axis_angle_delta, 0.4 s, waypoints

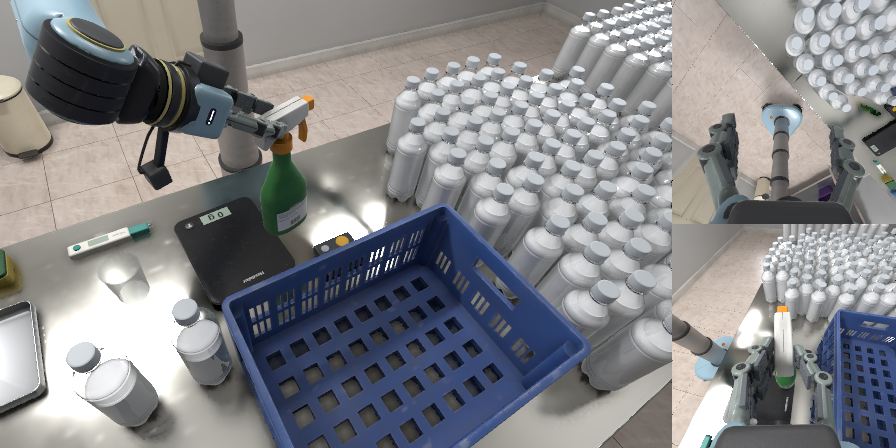R 402 -637 324, 42 69 -58, 86 -51 1, 24. L 630 -4 428, -1 0 -100, 0 -100 0, 104. Camera 576 -1046 640, -11 64 -76, 97 24 6

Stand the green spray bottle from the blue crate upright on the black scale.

right position: -7.1 -1.0 -6.1; rotation: 0.38 0.46 0.80 0.9; gripper: 1.5
left position: -0.1 0.0 0.1
